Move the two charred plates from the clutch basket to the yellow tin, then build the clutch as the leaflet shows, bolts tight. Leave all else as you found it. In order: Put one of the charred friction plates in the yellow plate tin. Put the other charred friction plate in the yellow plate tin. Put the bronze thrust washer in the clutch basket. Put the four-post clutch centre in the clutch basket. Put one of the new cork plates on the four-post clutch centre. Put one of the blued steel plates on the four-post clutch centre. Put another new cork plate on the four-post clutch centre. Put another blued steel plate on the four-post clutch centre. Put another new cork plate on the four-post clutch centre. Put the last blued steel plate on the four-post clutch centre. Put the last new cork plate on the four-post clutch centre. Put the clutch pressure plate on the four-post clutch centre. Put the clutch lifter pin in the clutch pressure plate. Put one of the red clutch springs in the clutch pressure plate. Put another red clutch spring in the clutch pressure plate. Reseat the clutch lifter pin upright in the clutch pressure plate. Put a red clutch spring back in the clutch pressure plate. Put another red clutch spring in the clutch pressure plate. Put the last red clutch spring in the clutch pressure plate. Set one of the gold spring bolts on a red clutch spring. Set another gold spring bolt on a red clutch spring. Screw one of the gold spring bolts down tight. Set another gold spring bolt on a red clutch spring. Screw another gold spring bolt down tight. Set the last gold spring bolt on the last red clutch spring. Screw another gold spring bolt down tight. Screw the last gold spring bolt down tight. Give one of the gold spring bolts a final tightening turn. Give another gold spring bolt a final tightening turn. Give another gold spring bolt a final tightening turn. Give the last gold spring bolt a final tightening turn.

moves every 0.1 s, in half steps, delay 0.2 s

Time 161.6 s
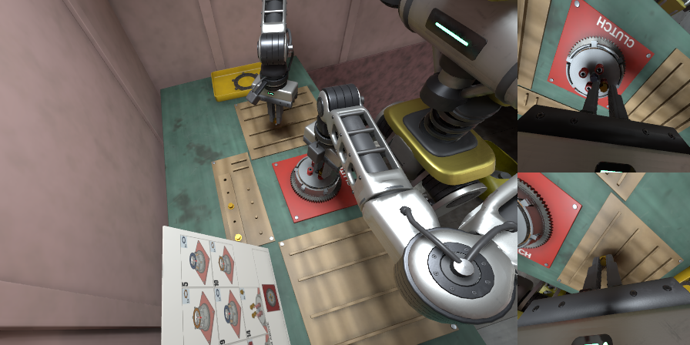C557 R501629380500600500408500539011e511555449 L527629331500600500567500426018e542573260

hold
R500500500
L500500500500500500482
hold
hold
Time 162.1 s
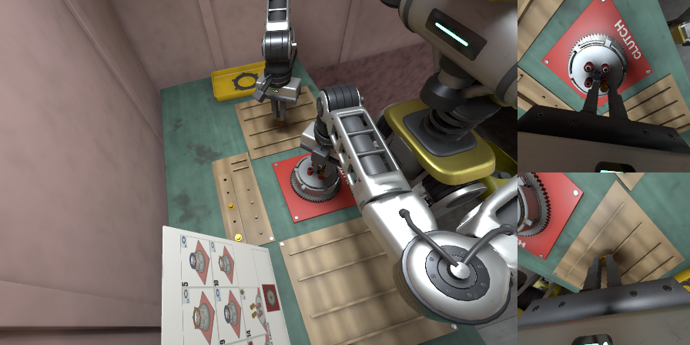C557 R503629382500600500407500537011e512555450 L527629331500600500580500440011e542574260

hold
L500500500498508499500
L500500500498546499500
L500500500500586500500
L500500500500604500500
L500500500500606500500
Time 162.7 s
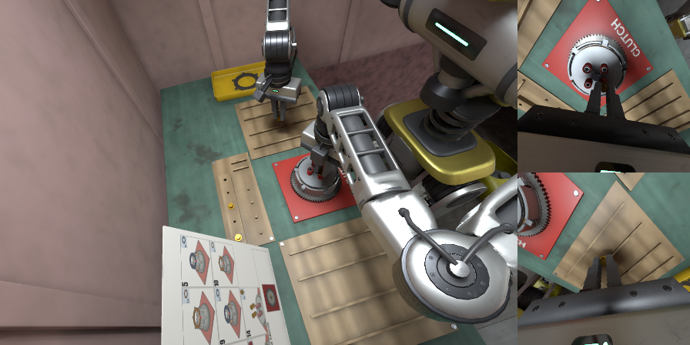C557 R503629382500600500407500537011e512555450 L527629331500600500556500417011e542572261

L500500500500606500500
L500500500500606500500
L500500500500608500500
L500500500500608500500
L500500500500606500500
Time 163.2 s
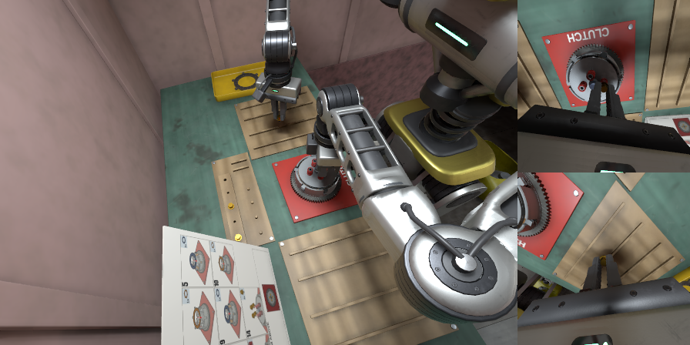C557 R503629382500600500407500537011e512555450 L527629331500600500460500408011e541569261

L500500500500606500500e496480501
L500500500500608500500
L500500500500608500500
L500500500500606500500
L500500500500606500500
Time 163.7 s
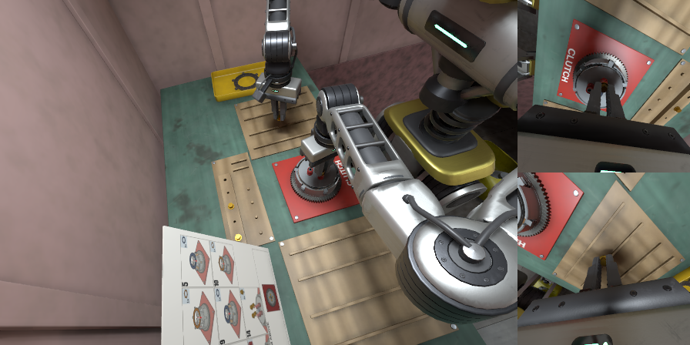C557 R503629382500600500407500537011e512556450 L527629331500600500401500485011e540565261

L500500500500608500500
L500500500500608500500
L500500500500606500500
L500500500500606500500
L500500500500608500500
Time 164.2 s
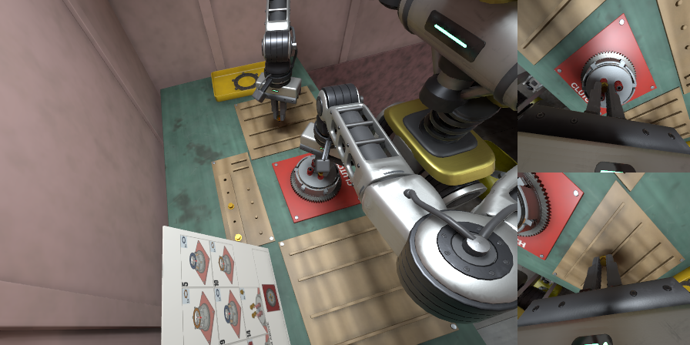C557 R503629382500600500407500537011e512556450 L527629331500600500434500575011e540563261

L500500500500608500500e498482499
Re500498500 L500500500500606500500
L500500500500606500500
L500500500500608500500
L500500500500608500500
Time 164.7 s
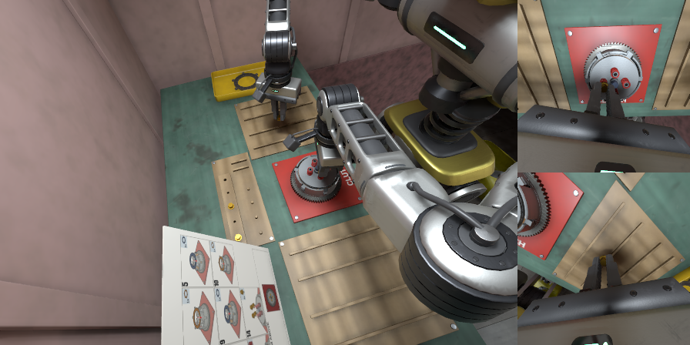C557 R503629382500600500407500537011e512555450 L527629331500600500518500598011e540559262

L500500500500606500500
L500500500500600500500
L500500500500562500500
L500500500500522500500
hold
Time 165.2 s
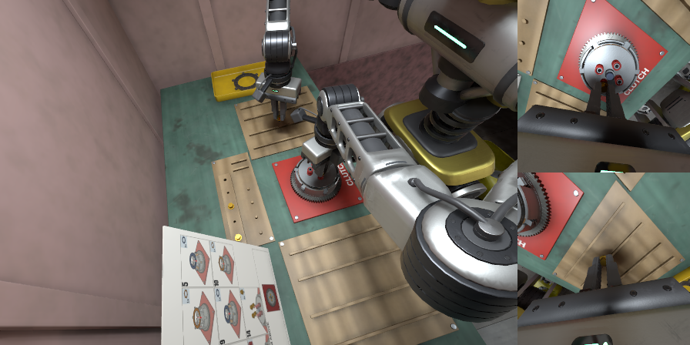C557 R503629382500600500407500537011e512555450 L527629331500600500591500542011e540558262

hold
L500500500500500500510
L500500500500500500507
L500500500500492500500
L500500500500454500500
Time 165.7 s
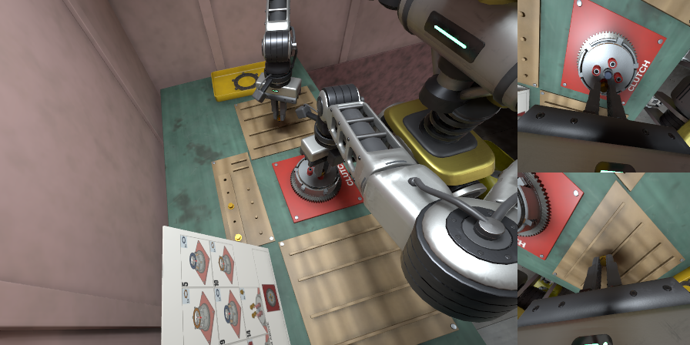C557 R503629382500600500407500537011e512555450 L527629331500600500592500539020e540558262

L500500500500412500500
L500500500500394500500
L500500500500390500500
L500500500500390500500e501502498
L498500499500390500500
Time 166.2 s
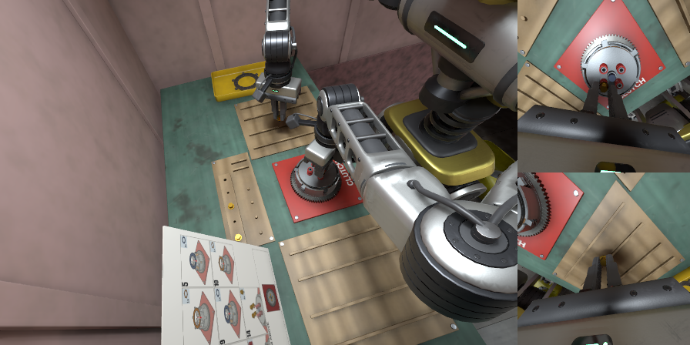C557 R503629382500600500407500537011e512555450 L527629331500600500550500586018e540560262

L498500499500390500500
L500500500502390501500
L500500500502390501500
L502500501500388500500
L500500500500388500500
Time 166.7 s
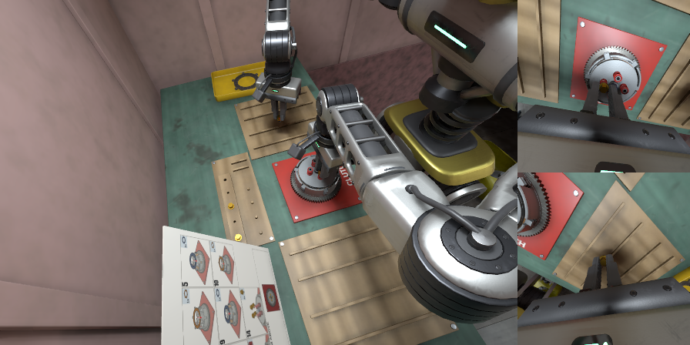C557 R503629382500600500407500537011e512555450 L527629331500600500451500587018e540562261

L500500500500390500500
L500500500500390500500e500504500
L500500500500390500500
L500500500500390500500
L500500500500390500500
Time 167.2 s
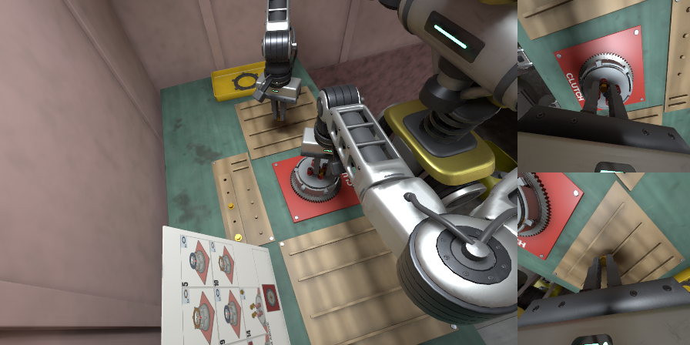C557 R503629382500600500407500537011e512556450 L527629331500600500400500502018e540564261

L500500500500390500500
L500500500500390500500
L500500500500390500500
L500500500500390500500
L500500500500390500500
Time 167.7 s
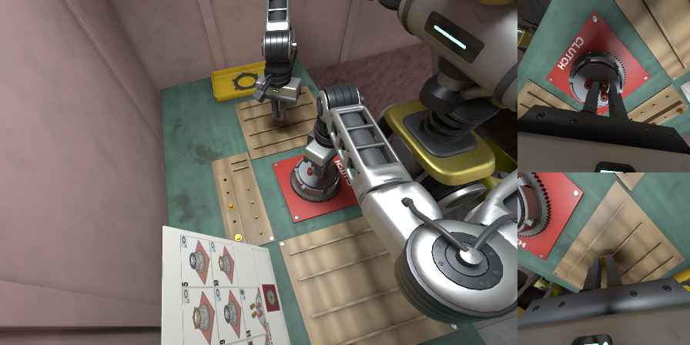C557 R503629382500600500407500537011e512556450 L527629331500600500447500415018e541568261

L500500500500390500500
L500502500500390500500e502508499
L500500500500392500500
L500500500500408500500
L500500500500428500500
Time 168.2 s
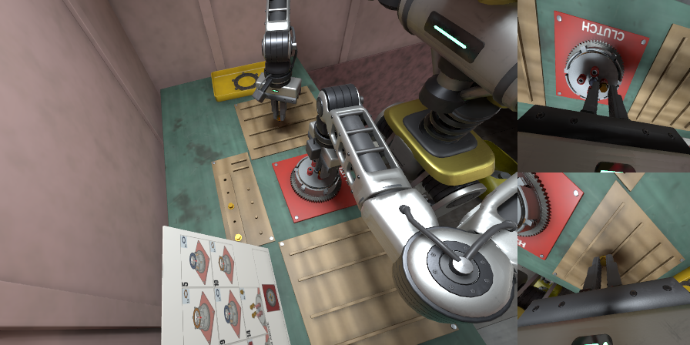C557 R503629382500600500407500537011e512555450 L527629331500600500546500411018e542572261

L500500500500458500500
hold
hold
L500500500500500500482
hold
